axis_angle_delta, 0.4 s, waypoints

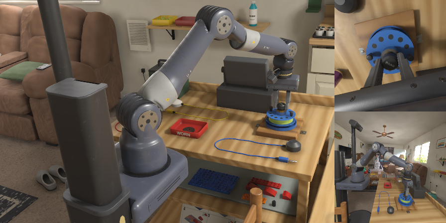R 589 -268 104, 0 1 -100, -14 99 1, 31. Base. Camera -747 -672 751, 74 52 -43, 54 -84 -9

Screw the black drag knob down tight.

position: 0.0 0.0 0.1; rotation: 0.00 0.00 -1.00 23.1; gripper: 4.3
base: 0.0 0.0 0.0
